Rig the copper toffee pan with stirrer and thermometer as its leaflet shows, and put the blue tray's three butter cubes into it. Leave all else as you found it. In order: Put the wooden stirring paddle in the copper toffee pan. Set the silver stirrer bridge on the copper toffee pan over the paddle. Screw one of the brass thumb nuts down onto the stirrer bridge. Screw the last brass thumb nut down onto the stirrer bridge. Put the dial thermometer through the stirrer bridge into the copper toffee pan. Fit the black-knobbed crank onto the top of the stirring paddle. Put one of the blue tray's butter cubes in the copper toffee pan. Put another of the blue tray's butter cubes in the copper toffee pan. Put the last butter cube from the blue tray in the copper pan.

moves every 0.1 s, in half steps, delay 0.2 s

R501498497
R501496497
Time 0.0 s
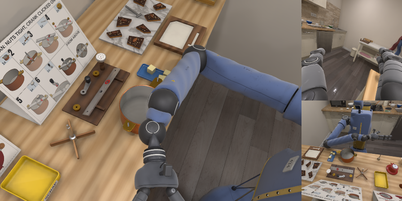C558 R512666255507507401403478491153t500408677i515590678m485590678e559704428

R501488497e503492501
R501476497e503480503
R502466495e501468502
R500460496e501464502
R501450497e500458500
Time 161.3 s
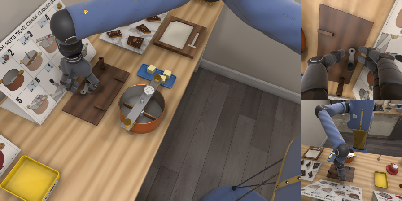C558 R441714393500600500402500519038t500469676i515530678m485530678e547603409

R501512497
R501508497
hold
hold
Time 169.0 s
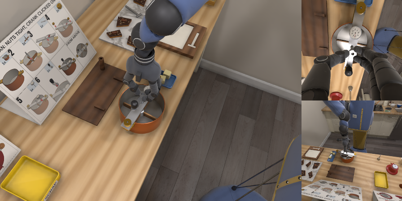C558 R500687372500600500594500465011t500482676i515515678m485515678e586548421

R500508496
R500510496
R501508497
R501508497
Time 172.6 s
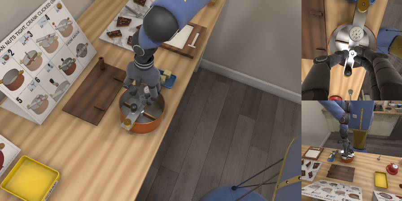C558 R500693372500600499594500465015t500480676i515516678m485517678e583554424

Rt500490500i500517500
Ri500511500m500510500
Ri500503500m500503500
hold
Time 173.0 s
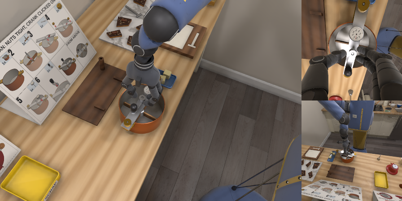C558 R500693372500600500594500465038t500469676i515530678m485529678e583554423

hold
R499470498
R501444502e520470491
R507436521503490501500
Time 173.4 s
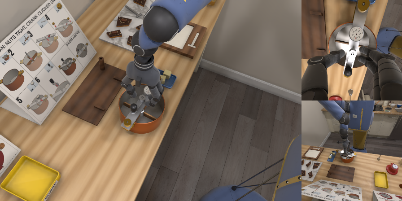C558 R500691372500600499594500465040t500469676i515531678m485530678e584553423

R514448544504480505500
R517476567509464511500e549504549
R520504583513450514500e551522565
R520518585516446513500e549534570
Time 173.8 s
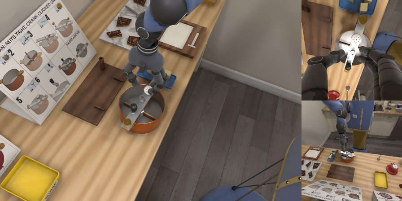C558 R502681382495600503598506480040t500468676i515531678m485530678e594547427

R520516578519444514500e549546575
R522518573521444509500e543546566
R522522573520444502500e535532546
R518526573520444496500e526542546
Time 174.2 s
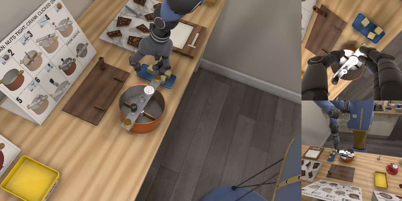C558 R506685401483598511596514524040t500468676i515531678m485530678e605555442

R515534572521444493500e518548542
R514548570520446491500e513562547
R514556564520450491500e507562543
R511558547517462495500e504570542
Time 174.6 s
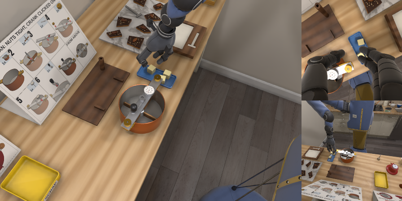C558 R510693418482597517577503564040t500468676i515531678m485530678e611565452

R507550527513476499500e501564534
R504530509506488500500
R502506499
hold
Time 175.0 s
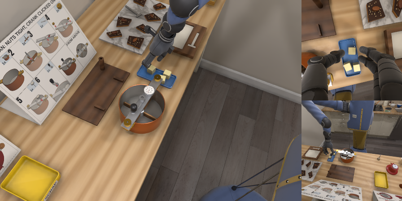C558 R512705426481596521562495578040t500468676i515531678m485530678e611576458

hold
hold
hold
R497512499
R496522500
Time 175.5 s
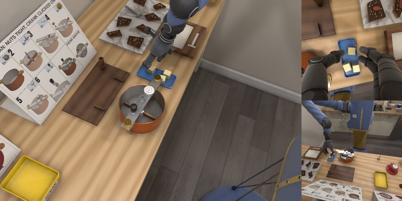C558 R512704426480596522562495578040t500468676i515531678m485530678e611576458

R497520499e496528510
R500514500e503534516
R502518499e502546521
R501526497e496542517
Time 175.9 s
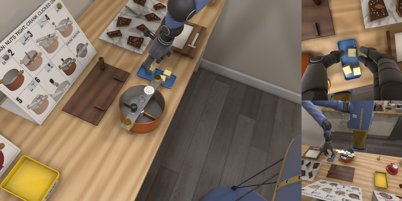C558 R511709426481596522562495578040t500468676i515531678m485530678e610580460

R500526496
R500518496
R501514497
R501512497
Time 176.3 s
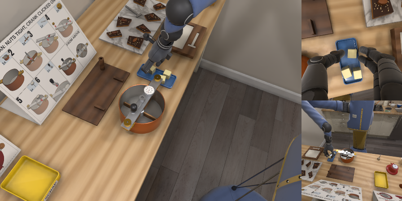C558 R511714426481596522562495578040t500468676i515531678m485530678e608586462

R501508497
hold
hold
Rt500505500i500496500m500496500
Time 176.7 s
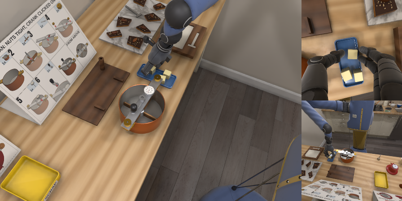C558 R511716426481596522562494578040t500468676i515531678m485530677e608587462

hold
Ri500496500
Rt500504500i500496500
Rt500504500i500496500
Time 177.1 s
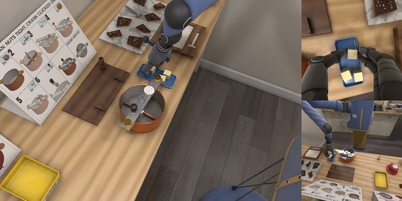C558 R511716426481596522562494578034t500473676i515528678m485529677e608587461

Rt500504500i500496500m500501500
Rt500504500i500496500
Rt500502499i500499499m500499500
Rt500504499i500496499m500495500
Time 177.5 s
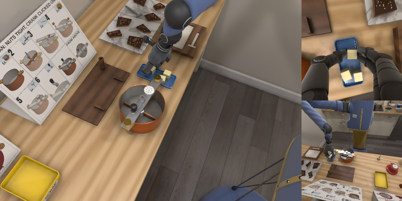C558 R511716426481596522562494578029t500476677i515525678m485530677e608587461

Rt500506497i500494498m500493499
Rt500506498
Rt500506498i500493498
hold
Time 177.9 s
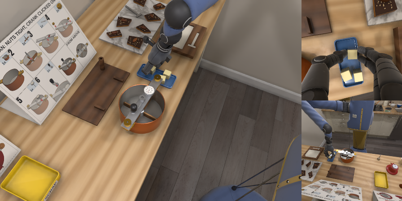C558 R511716426481596522562494578026t500478676i515525678m485528677e608587461

Rm500496500
hold
R501496497t500503499i500495499m500499501
R501490497t500504499i500494499m500498500
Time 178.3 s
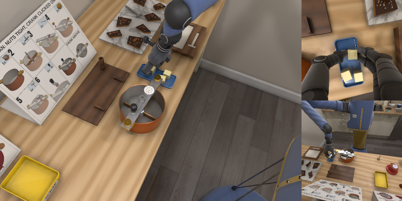C558 R511717426481596522562494578025t500478676i515524678m485527677e608587462

R501478497t500504499m500499500
R501464497t500503499i500495499
R501458497t500504499
R501460497
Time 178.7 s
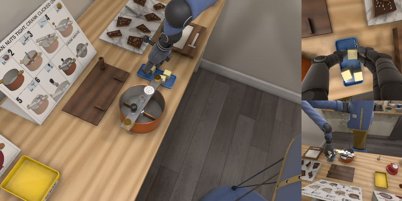C558 R511714426481596522562495578026t500477676i515524678m485527678e609585462

R501472497
R501486497
hold
hold
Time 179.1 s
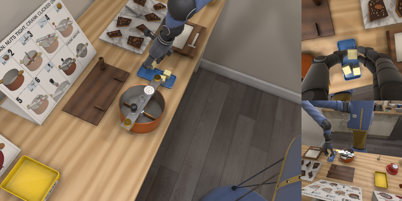C558 R511707426480596522562495578026t500477676i515524678m485527678e611583461

hold
R495470483499498498500e500484494
R486442467497494499500e498470486
R477424445493488499500t500505498i500494498m500497499e495466483
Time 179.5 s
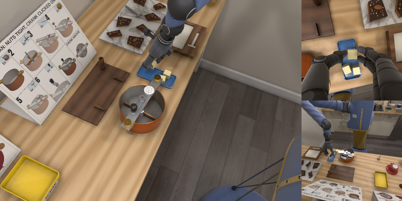C558 R510703424481596521561495579026t500477676i515524678m485527678e611581461

R469422426490484498500e487468479
R458430409489480500500e473472472
R452448401488478498500t500506498i500493498e458482468
R449466394485478489500m500497499e437492459
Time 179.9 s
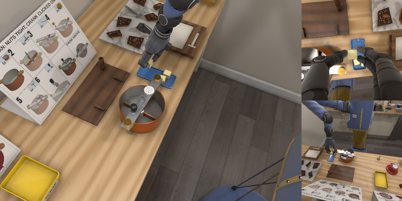C558 R504689410479597513552500585026t500477676i515524678m485527677e607573455

R450484391481478482500t500507498m500496499e421504451
R453498389480478478500e413516448
R461506391480480478500e415522447
R472518414485488485500e434526461
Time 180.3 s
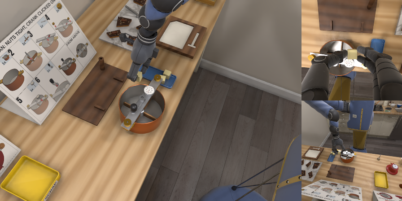C558 R493685386490599498537506593025t500478676i515524678m485526677e591571444

R483520440491494493500
R493514468
Rt500504499i500494498m500498500
hold
